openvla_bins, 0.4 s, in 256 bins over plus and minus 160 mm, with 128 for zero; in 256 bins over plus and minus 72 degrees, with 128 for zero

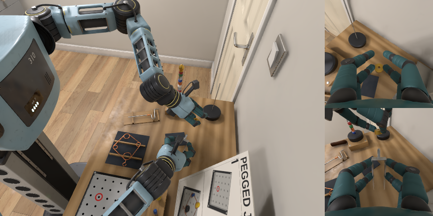R 64 131 692, 39 -22 89, 85 45 -27, 24, tips 19 -20 130, 19 20 131, -19 20 131, -19 -20 130. L 129 27 717, 68 38 63, 34 59 -73, 17, tips 19 16 131, 19 -17 131, -19 -17 131, -19 17 131. Base. Camera 699, 1 -65 -76

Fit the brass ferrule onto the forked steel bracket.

128 128 128 128 128 128 22 128 128 128 128 128 128 128 128 128 128 128 128 108 148 103 110 133 147 40 128 128 128 128 128 128 128 128 128 128 128 128 128 128 128
